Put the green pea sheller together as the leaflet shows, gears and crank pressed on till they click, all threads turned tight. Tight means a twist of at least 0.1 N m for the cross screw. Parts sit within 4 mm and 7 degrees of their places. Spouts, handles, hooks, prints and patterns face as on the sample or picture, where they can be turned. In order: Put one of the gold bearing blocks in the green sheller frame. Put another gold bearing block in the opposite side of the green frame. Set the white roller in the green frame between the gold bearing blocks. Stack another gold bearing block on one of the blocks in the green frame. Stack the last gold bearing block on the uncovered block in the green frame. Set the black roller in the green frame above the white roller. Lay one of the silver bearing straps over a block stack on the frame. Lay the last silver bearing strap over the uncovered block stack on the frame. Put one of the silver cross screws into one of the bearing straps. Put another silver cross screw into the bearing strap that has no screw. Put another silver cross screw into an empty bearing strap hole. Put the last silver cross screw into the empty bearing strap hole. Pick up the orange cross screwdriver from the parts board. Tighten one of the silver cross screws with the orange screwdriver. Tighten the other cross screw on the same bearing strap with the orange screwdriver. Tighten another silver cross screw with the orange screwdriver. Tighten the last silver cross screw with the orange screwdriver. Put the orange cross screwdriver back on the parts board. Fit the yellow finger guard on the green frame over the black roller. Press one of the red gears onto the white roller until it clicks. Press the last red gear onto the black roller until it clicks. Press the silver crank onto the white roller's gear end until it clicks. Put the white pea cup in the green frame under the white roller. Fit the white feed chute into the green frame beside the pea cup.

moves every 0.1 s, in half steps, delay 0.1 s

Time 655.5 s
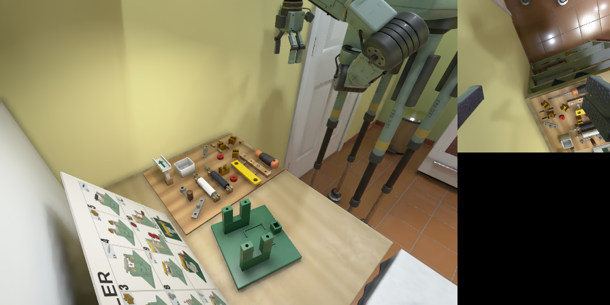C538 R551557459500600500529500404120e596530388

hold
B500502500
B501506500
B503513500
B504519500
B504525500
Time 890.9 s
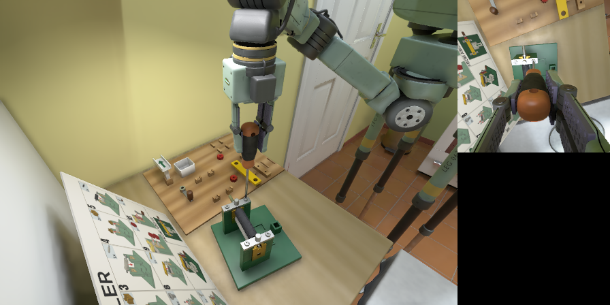C538 R509560334500600500586500550031e552530407

R501500498500384500500
R500500500500386500500
R499502502500388500500
R500500500500386500500e486526496
R500500500500386500500
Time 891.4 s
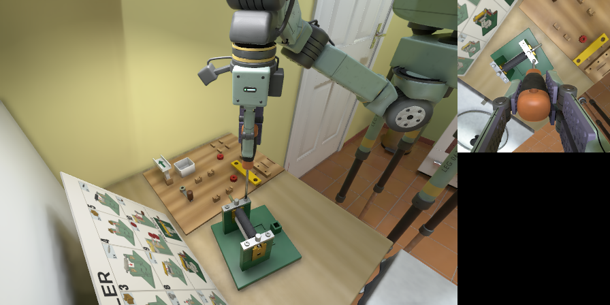C538 R509561334500600500495500600031e549537406

R500500500500388500500
R502500501500384500500
R500500500500386500500
R500500500500386500500e498504499
R500500500500386500500
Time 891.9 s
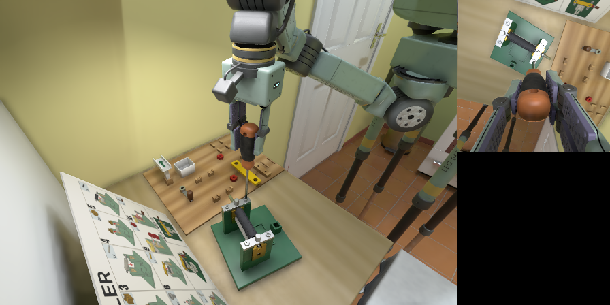C538 R509561334500600500410500543031e547540405

R500500500500384500500e502498501
R500500500500388500500
R500498500500386500500e502498501
R500500500500384500500e502496501
R500500500500388500500e502498501
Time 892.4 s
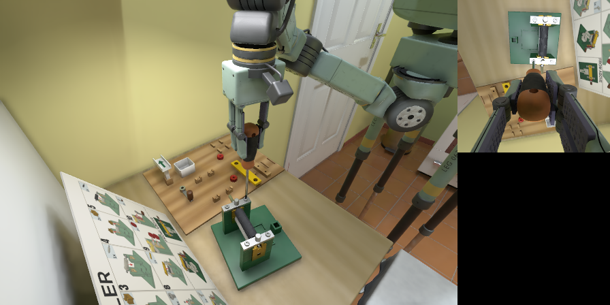C538 R509561334500600500420500439031e547540405

R500500500500386500500e500500500
R500498500500386500500e500500500
R500500500500394500500e500500500
R500504500500434500500
R500508500500484500500
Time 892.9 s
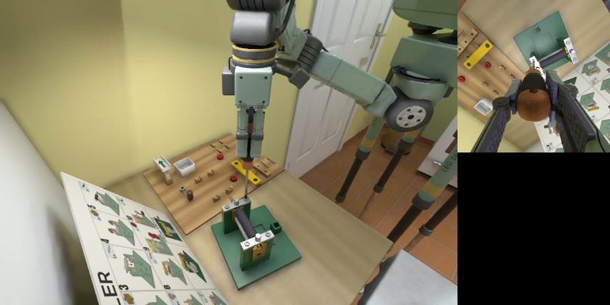C538 R509561334500600500501500400031e547540405

R500506500500544500500
R500504500500592500500
R500504500500612500500
R500504500501614498500
R500504500501616498500
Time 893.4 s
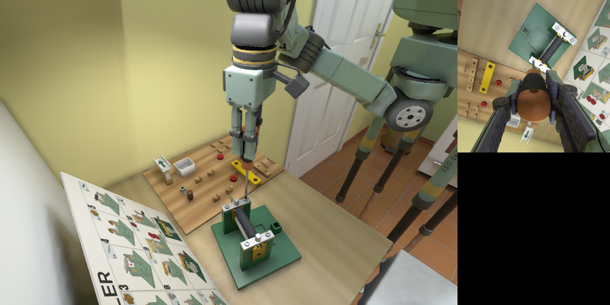C538 R509561334500600500424500435031e548537406

R500504500500618500500
R500504500500616500500
R500504500500614500500
R500504500501614498500
R500504500501616498500
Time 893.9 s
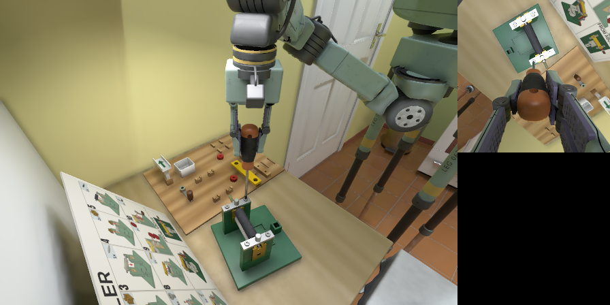C538 R509561334500600500404500528031e552531407

R500504500500614500500e504494500
R500504500500614500500
R500504500501614498500e498502499
R500504500501614498500
R500504500500616500500e497504501
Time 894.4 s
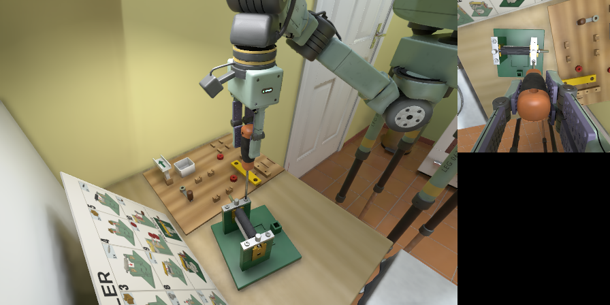C538 R509562334500600500480500598031e553529407

R500504500500614500500
R498504499501616498500e497508498
R500504500500614500500e496508500
R500504500500614500500e498504503
R500504500500616500500e499502502
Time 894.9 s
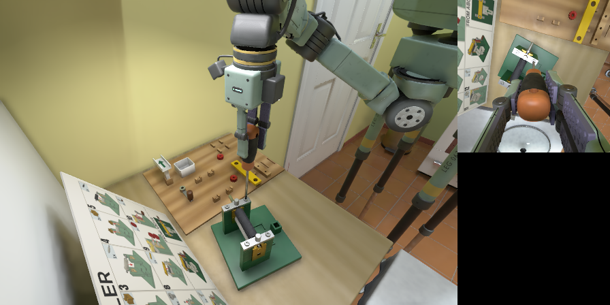C538 R509562334500600500577500564031e552530407

R498504499500616500500
R500504500500606500500
R500504500500566500500
R500504500500522500500
hold
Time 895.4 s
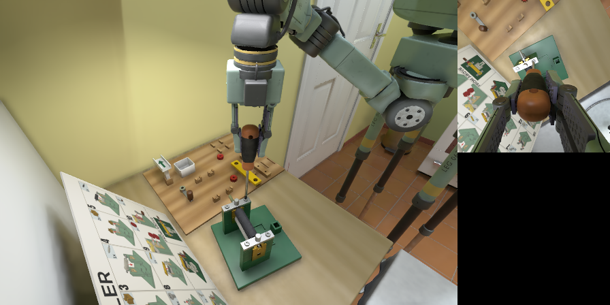C538 R509562334499600500600501496031e554527407

hold
R497498501
R498492499501492498500
R500492500500452500500
R500496500500408500500
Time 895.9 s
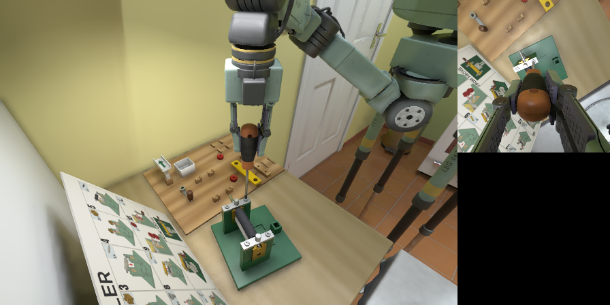C538 R509561334500600500599500512031e554528407

R499500502500390500500
R501502498500388500500
R503502499500388500500
R500500500500388500500
R499502502500386500500
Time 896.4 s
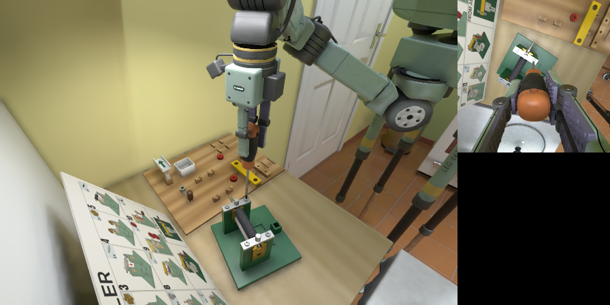C538 R509561334500600500527500596031e550534407

R500500500500386500500e486528496
R500500500500388500500
R500500500500384500500
R500500500500386500500
R501500498500388500500
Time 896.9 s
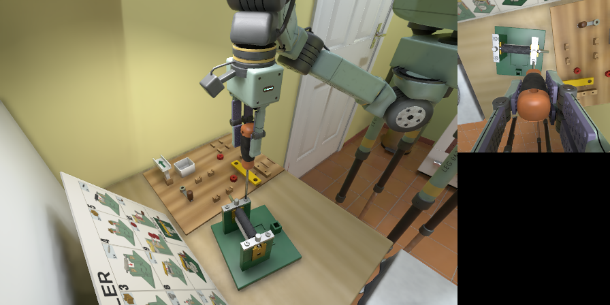C538 R509561334500600500436500577031e547540405

R500500500500386500500e498502499
R500500500500386500500
R500500500500386500500e502498501
R500500500500388500500
R499498502500388500500e502498501
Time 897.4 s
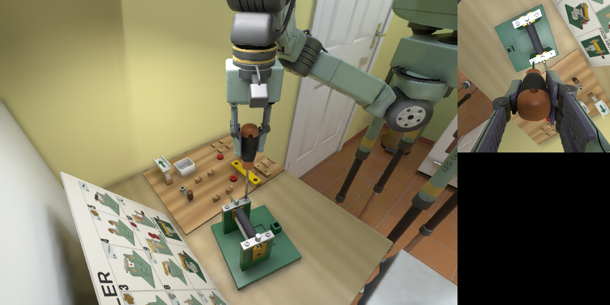C538 R509561334500600500405500468031e547541405

R500500500500386500500e502496501
R500500500500386500500e500498500
R500500500500386500500e500498500
R500500500500388500500
R500500500500394500500e499500497
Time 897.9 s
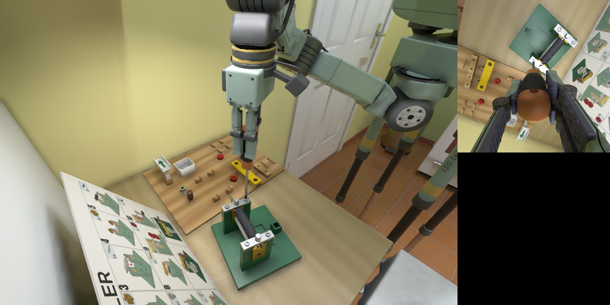C538 R509561334500600500474500404031e547541405

R500504500500434500500
R500506500500486500500
R500504500500546500500
R500504500500592500500
R500504500500610500500
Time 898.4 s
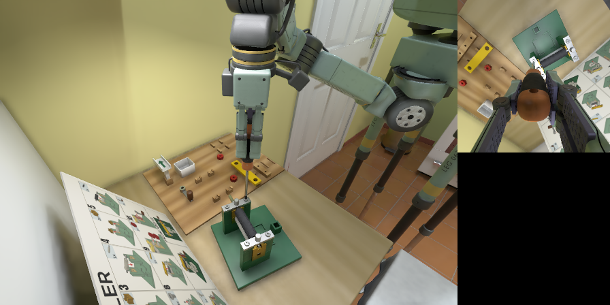C538 R509562334500600499468499405031e547539406

R500504500501614498500
R500504500501618498500
R500504500500616500500
R500504500500616500500
R500504500501616498500
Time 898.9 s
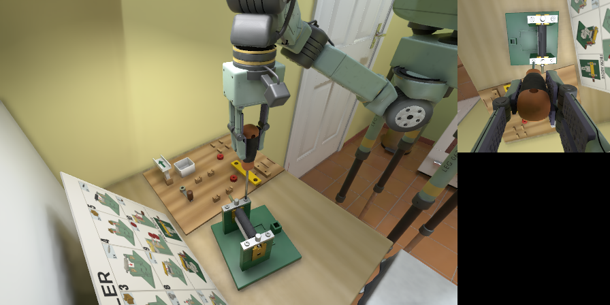C538 R509562334500600499401500485031e550534408

R498504499501614498500
R500504500501616498500
R500504500501614498500e504492500
R500504500501614498500
R500504500501616498500e497506498
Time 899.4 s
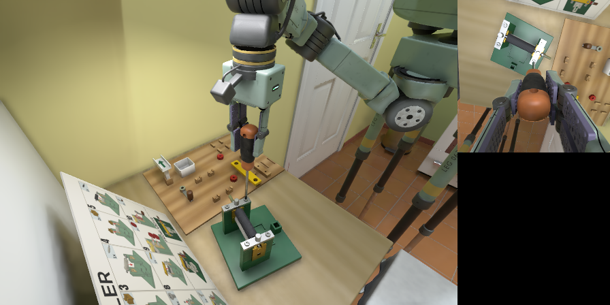C538 R508562334500600500440500580031e553529408

R500504500500616500500
R500504500501614498500e498504499
R500506500501614498500e497504501
R500506500500616500500e497502501
R500506500500614500500e497504501
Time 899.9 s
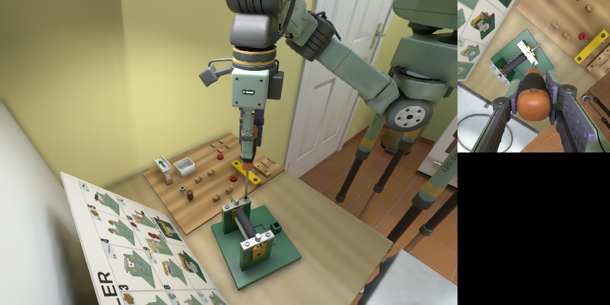C538 R509562334499600500543500590031e552530408

R498506499501614498500
R498506499501616498500e499502497
R500506500500616500500
R500506500500606500500
R500506500500568500500
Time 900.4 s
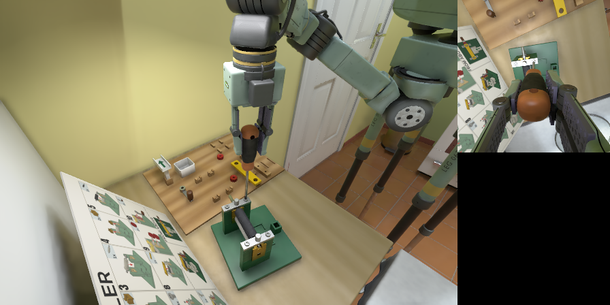C538 R509562334500600500600500505031e554528407

hold
hold
hold
R499498502
R499492502500492500500
R500492500500452500500e490514497
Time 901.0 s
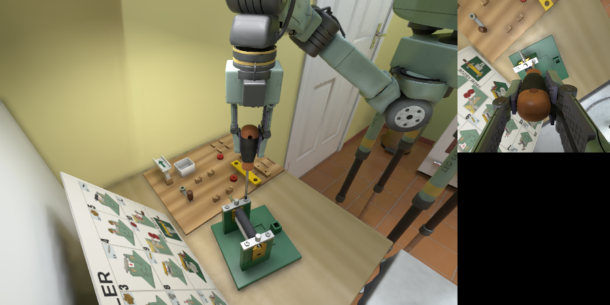C538 R509561334500600500600500498031e554527407

R501496498500408500500
R498502499500390500500
R498502499500386500500
R500500500500386500500
R500500500500388500500
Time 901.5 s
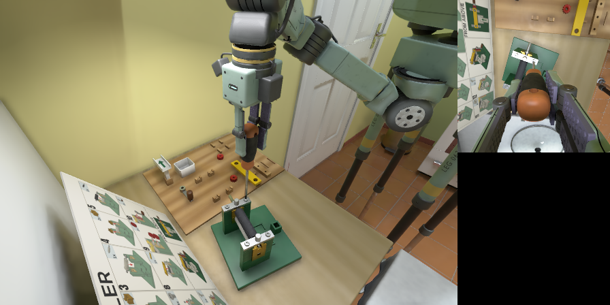C538 R509561334500600500556500583031e550534407

R500502500500388500500
R500502500500386500500
R502500501500388500500
R500500500500388500500
R500500500500386500500
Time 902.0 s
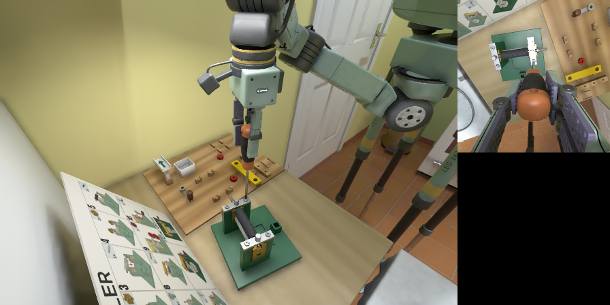C538 R509561334500600500454500589031e548539406

R500500500500384500500
R500500500500386500500e497506498
R500500500500386500500
R500500500500386500500e500500500
R500500500500384500500
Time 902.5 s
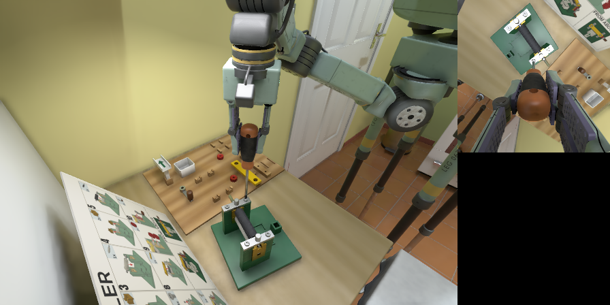C538 R508561334500600500400500500031e547541405

R502498501500386500500e502498501
R500500500500388500500e503496502
R500500500500388500500e502496501
R500500500500384500500
R500500500500386500500e500500500
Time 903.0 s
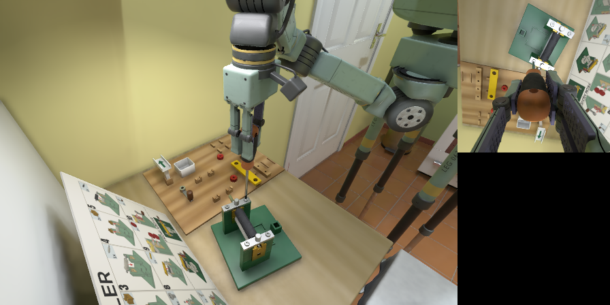C538 R509561334500600500453500412031e547541405

R500500500500394500500
R500502500500436500500e500500500
R500508500500484500500
R500506500500544500500
R500506500500592500500
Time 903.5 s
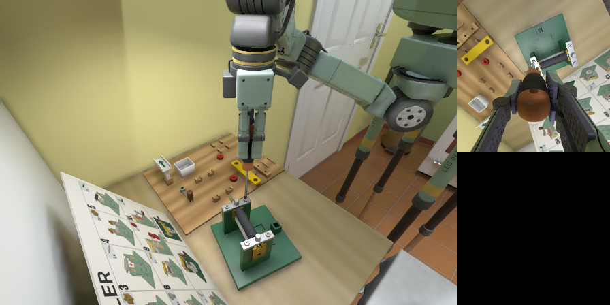C538 R509562334500600500487500401031e547540406

R500506500501610498500
R500506500501616498500
R500506500500618500500
R500506500501618498500
R498506499501618498500
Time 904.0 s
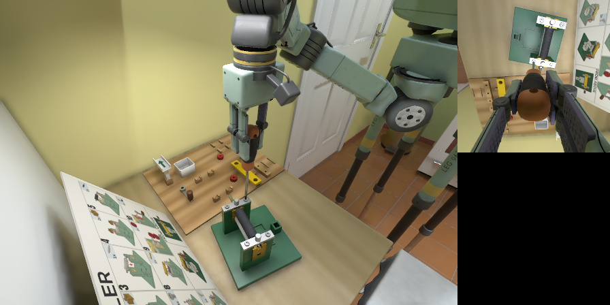C538 R509562334500600499407500463031e549535407

R500506500501616498500
R500506500501616498500
R500506500501616498500
R500506500501616498500e504492500
R500506500501616498500
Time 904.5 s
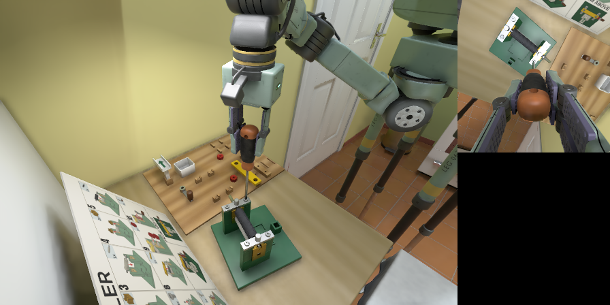C538 R509562334500600500424500565031e552530408

R500506500501616498500e498504499
R500506500501616498500e497506501
R500506500501616498500e498502499
R500506500500618500500e497504501
R500506500500616500500e497506501
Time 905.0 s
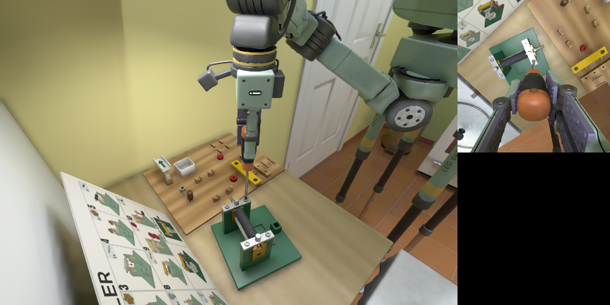C538 R509562334499600500521500598031e552530407

R499506502499618497500e497504501
R500506500499616497500e502498501
R500506500500618500500e497504501
R500506500500618500500
R498506499499608497500
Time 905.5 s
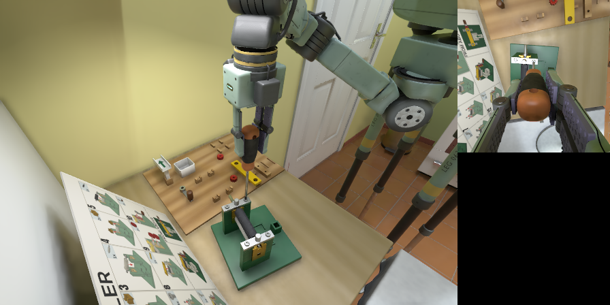C538 R509562334499600500596501527031e553530408

R498506499501570498500
R500506500500526500500
hold
hold
R498498499
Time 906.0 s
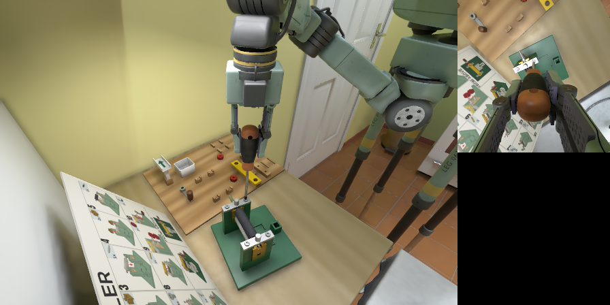C538 R509562334500600500600500496031e554528408

R498492499501494498500
R500494500500456500500
R500498500499416502500
R499502502500398500500
R500502500500396500500
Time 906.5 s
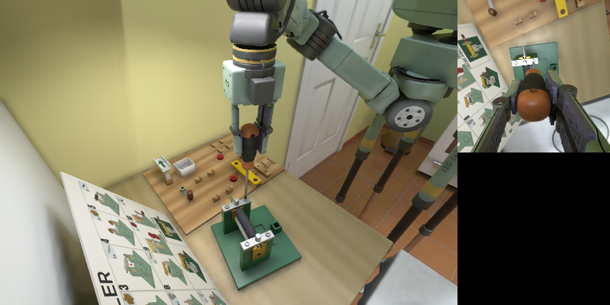C538 R508561334500600500588500547031e552531407

R501502498500396500500
R500500500500394500500e484526495
R500500500500394500500
R500500500500394500500
R501500498500394500500
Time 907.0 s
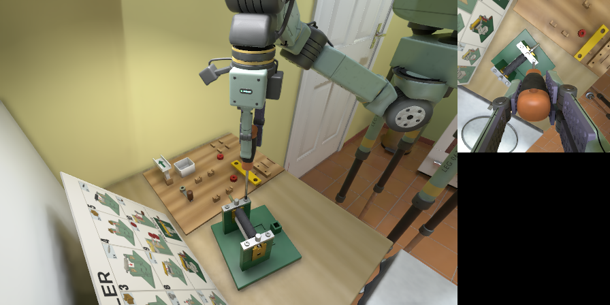C538 R509561334500600500508500600031e549537406

R500500500500394500500
R500500500500394500500
R500500500500394500500
R501500498500396500500
R500500500500396500500e498504499
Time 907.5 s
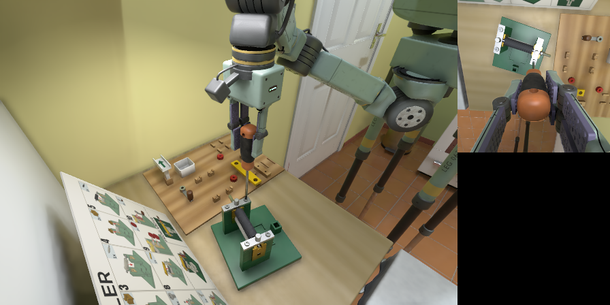C538 R509562334500600500420500560031e547541405

R502500501500396500500
R502500501500400500500e501498503
R500506500500438500500
R500510500500480500500e502494504
Re504492505
